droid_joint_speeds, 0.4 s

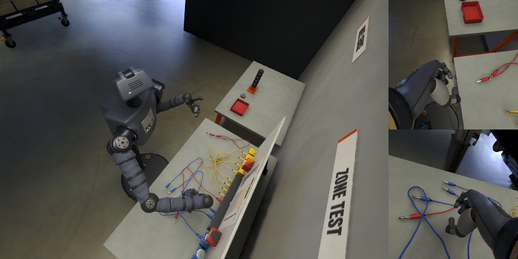R joints 58 37 -69 65 93 -106 -111, 479 -283 76, -11 -21 -97, -79 61 -4, 16, tips 17 25 107, 17 68 107, 6 43 74, -10 40 66, -22 39 59. L joints -14 13 28 138 16 -103 86, 364 375 139, 44 -42 -79, -9 -90 43, 14, tips 17 -27 107, 17 -67 108, 6 -44 74, -10 -40 66, -21 -39 59. Torso joints 814. Base. Camera 482 -579 1311, -8 57 -82, 95 29 11

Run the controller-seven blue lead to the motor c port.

[0.13, -0.10, -0.51, 0.06, -0.05, -0.01, -0.68, 0.83, 0.000, 0.000, 0.000, 0.000, 0.000, 0.000, 0.000, 0.000, 0.000, 0.000, 0.000, 0.000, 0.000, 0.000, 0.000, 0.00, 0.00, 0.00, 0.00, 0.00, -0.01, 0.00, 0.86, 0.000, 0.000, 0.000, 0.000, 0.000, 0.000, 0.000, 0.000, 0.000, 0.000, 0.000, 0.000, 0.000, 0.000, 0.000, -0.002, 0.000, 0.000, 0.000]
